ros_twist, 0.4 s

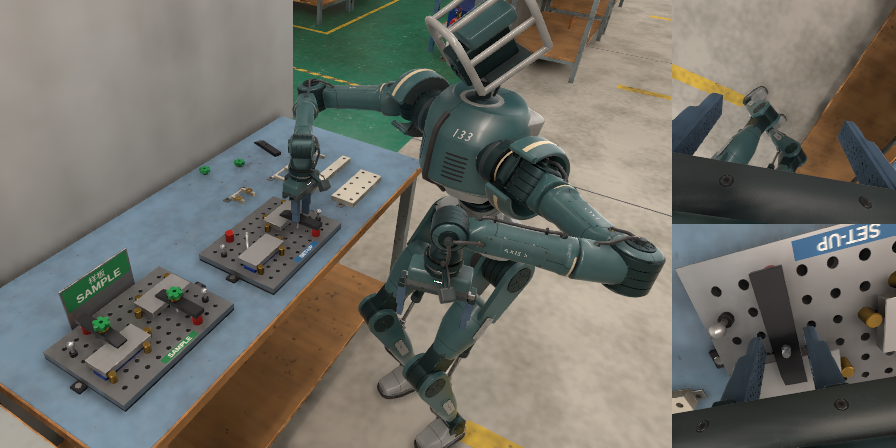R 400 -206 75, 1 -1 -100, 84 53 0, 37. L 373 349 195, 0 0 -100, 72 -70 0, 110. Base. Camera 895 896 941, -39 -70 -60, -89 45 5

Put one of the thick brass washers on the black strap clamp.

right_twist: {linear: {x: 0.031, y: -0.118, z: 0.043}, angular: {x: 0.01, y: 0.01, z: 0.00}}
right_gripper: {position: 0.037}
left_twist: {linear: {x: 0.000, y: 0.000, z: 0.000}, angular: {x: 0.00, y: 0.00, z: 0.00}}
left_gripper: {position: 0.110}
cmd_vel: {linear: {x: 0.000, y: 0.000}, angular: {z: 0.000}}
